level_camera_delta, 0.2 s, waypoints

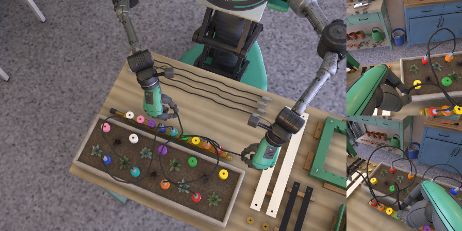R -76 1153 456, 55 84 3, -30 24 -92, 0, tips 15 38 125, 16 53 126, 7 44 66, -10 42 59, -21 40 54. L 146 1197 317, -41 88 25, 15 -20 97, 0, tips 16 -37 125, 17 -53 126, 7 -44 65, -10 -42 58, -22 -41 52. Base. Camera 1413, -6 93 36, 100 7 0

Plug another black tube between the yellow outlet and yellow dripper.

R538508463495501496500t501509497i501492497m500499502r500500501l500500501 L476501484499498506500t500490497i502510497m500500500r500500501l500501500
